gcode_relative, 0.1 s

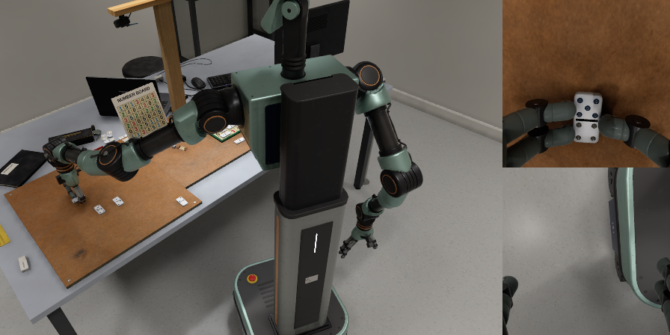R 2 -309 447, 0 0 -100, 9 100 0, 126, tips 0 -75 146, 12 74 147, -12 74 147. L 368 721 757, 0 0 -100, -91 -42 0, 18, tips 0 19 129, 12 -16 131, -12 -17 130. Base. Camera -872 415 1793, 73 -22 -64, -32 -95 -3

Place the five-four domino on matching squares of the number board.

T2 G91 G1 X2.0 Y-4.3 Z5.6 A0.0 B0.0 C0.5 S2.9
